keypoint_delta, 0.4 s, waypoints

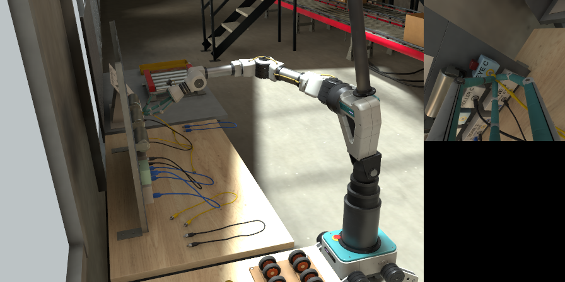R -372 779 2014, -89 41 -20, 40 91 9, 4, tips 0 -4 197, 9 5 199, -7 6 199. Base. Camera 986, -3 43 90, 100 7 0

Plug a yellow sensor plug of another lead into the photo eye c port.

R490494494500501499496493498t500501500i486492496m512490495 B500500500
